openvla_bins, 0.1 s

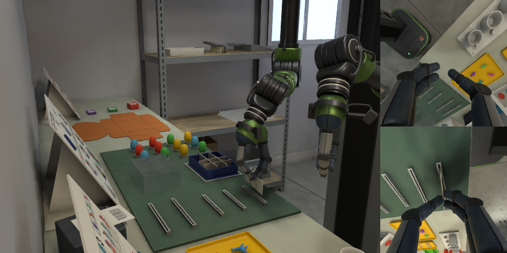R 177 131 952, 8 99 7, 95 -10 29, 0, tips 0 -8 145, 12 6 146, -12 5 146. L 284 84 731, 2 96 28, -45 26 -86, 16, tips 0 17 146, 12 -16 146, -12 -16 146. Base. Camera 1266, -2 -96 -27

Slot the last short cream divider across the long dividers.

122 119 138 127 148 133 0 128 128 128 128 128 128 128 128 128 128 128 128 128 128 128 31 128 128 128 128 128 128 128 128 128 128 128 128
